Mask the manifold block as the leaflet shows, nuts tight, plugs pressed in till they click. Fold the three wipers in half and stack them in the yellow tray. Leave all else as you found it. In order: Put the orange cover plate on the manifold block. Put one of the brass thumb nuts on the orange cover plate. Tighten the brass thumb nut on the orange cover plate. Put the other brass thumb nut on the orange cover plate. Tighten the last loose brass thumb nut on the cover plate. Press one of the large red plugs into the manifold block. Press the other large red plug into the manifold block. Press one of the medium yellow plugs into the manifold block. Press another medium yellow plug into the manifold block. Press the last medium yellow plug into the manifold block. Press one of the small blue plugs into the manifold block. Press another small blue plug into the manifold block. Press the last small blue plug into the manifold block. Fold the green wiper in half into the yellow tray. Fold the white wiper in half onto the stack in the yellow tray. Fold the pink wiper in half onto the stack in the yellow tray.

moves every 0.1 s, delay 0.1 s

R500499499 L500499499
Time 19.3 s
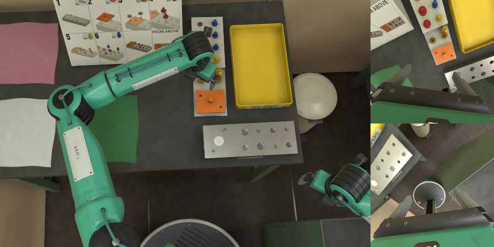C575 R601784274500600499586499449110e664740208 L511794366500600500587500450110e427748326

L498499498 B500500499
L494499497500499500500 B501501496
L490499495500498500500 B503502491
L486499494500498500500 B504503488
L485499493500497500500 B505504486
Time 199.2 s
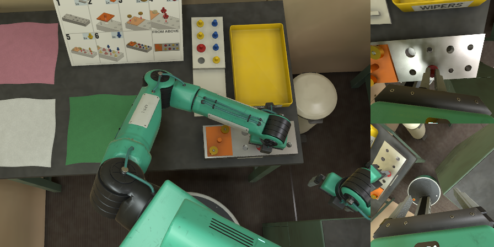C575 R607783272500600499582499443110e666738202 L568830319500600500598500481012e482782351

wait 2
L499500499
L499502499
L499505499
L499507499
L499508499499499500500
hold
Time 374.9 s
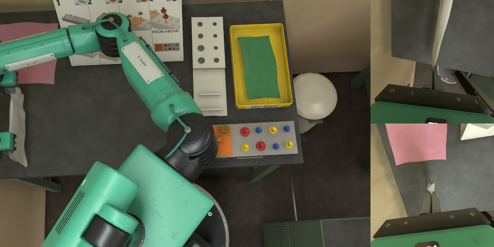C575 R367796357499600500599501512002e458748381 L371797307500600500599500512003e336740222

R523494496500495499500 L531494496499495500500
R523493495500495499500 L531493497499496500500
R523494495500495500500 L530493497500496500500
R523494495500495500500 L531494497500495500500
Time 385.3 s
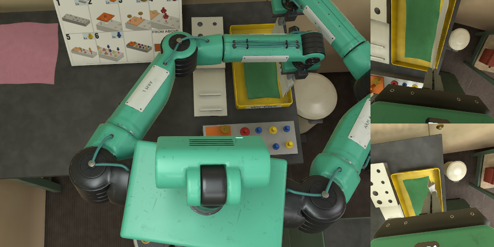C575 R588806421500600500600500510002e633747340 L590806373499600501599501510003e499747363

hold
hold
hold
hold
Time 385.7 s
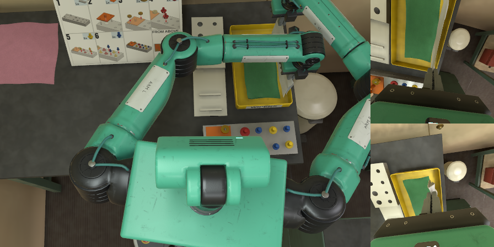C575 R588806422500600500600500510002e633747340 L591807373499600501599501510003e499747363

hold
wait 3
R498500499501500501500 L498500497
R496502499 L498502497499500499500
R495505499 L497505497
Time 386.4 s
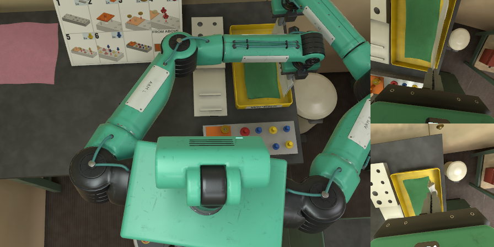C575 R588806421500600500600500510002e633748340 L590807373500600500599500510003e498748363

R493508500500499500500 L495508497
R492511499 L493511497
R490512499 L492512497500500499500
R489511499501500498500 L491512497500499498500
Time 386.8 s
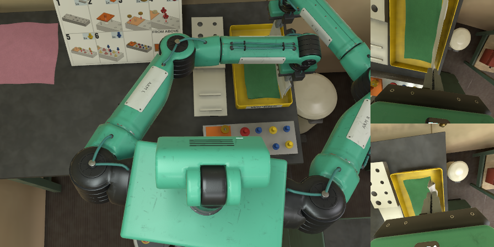C575 R585811421500600500599500511002e631750341 L589811373500600500599500511003e496751364

R489510499501500497500 L490511497499500496500
R488510498501500496500 L489510497499500496500
R487509498501500496500 L488509497500500496500
R487509499501500496500 L488510497500501496500
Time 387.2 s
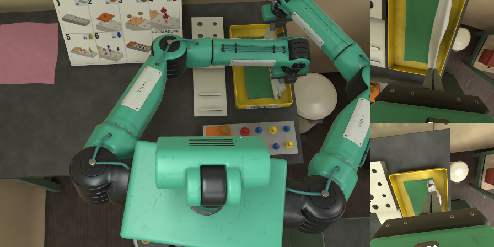C575 R581816421505600500599495511002e627751342 L585816373505600500599495512003e489755366

R488509499501500496500 L488510497500501496500
R487509498501500496500 L488509497500500495500
R487508498501500496500 L488509497500500495500
R487509498501500496500 L488509496500501496500
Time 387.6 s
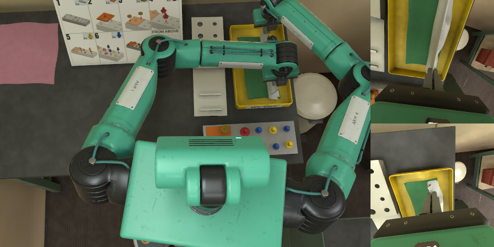C575 R576820421510599501599489511002e623753345 L580821373511599501599489512003e481759367

R487509498501501496500 L488509497500501496500
R487509498501501496500 L488509497499500496500e483506502
R487509498501500496500 L488509497499500496500
R488509498501500496500 L488509497500501496500
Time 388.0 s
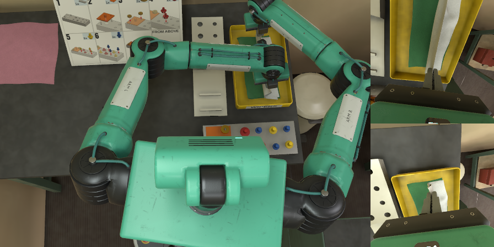C575 R572825421516599501598484511002e617754347 L575825372517599501598483512003e473762368

R488509498501500496500 L488510497500501496500
R487509498501500496500 L488509497500500495500
R488509498500500496500 L488509498500500495500
R487509498500500496500 L488510498500500496500
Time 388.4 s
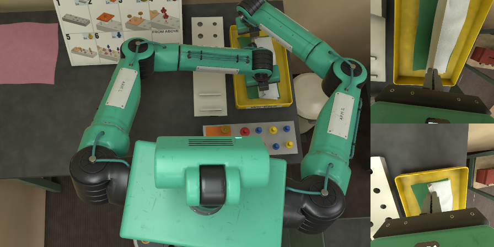C575 R567829420522597502597478511002e611756349 L571830372523597501597477511003e465766368

R488509499501501496500 L488509497500500496500
R488509499501500496500 L488509498500500496500
R488508498501500496500 L489509498500500496500
R490507498501500497500 L490508498500500496500
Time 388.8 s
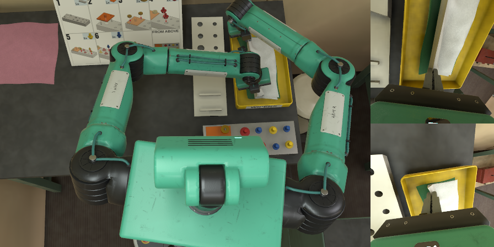C575 R562834420528596502595472511002e605758351 L566834372529596502595471511003e457770367

R491506498501500497500 L492507498500501497500
R494505499 L494505498500501498500
R496503499500500499500 L496502499
hold
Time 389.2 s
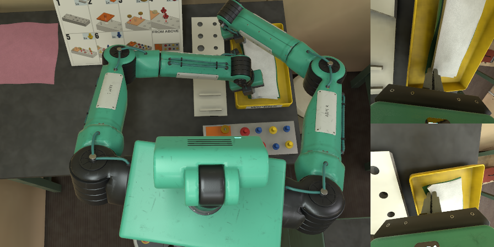C575 R559837420532595502594468510002e601759351 L562837371533594502594467510003e453772366

hold
hold
R500499499500500500520 L500500498500500500519
hold
